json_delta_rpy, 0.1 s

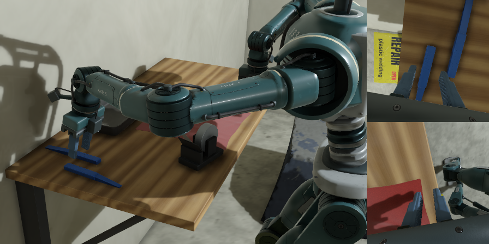R 270 -243 54, -1 0 -100, -100 1 1, 21. L 595 299 76, 23 -2 -97, -9 -100 0, 42. Base. Camera -41 1168 683, 33 -83 -45, -92 -38 2

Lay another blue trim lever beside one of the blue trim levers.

{"left": {"position": {"x": 3.9, "y": 0.0, "z": -13.9}, "rotation": {"roll": 0.0, "pitch": 0.0, "yaw": -0.5}}}
